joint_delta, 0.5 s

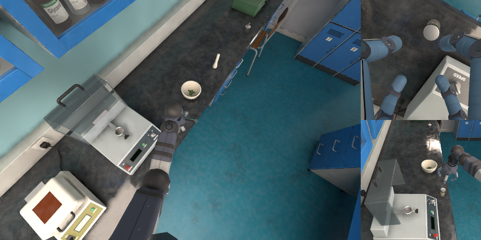R joints -24 29 64 -1 -82 -134, 470 213 1000, 19 9 -98, -92 36 -15, 70, tips 0 -43 146, 42 0 146, 0 42 146, -42 0 146. Torso joints 614. Base. Camera 246 32 1757, 30 21 -93, 58 -81 0

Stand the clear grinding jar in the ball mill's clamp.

R501500502494498504501t500500500i500500500m500500500r500500500 T448 B500500500
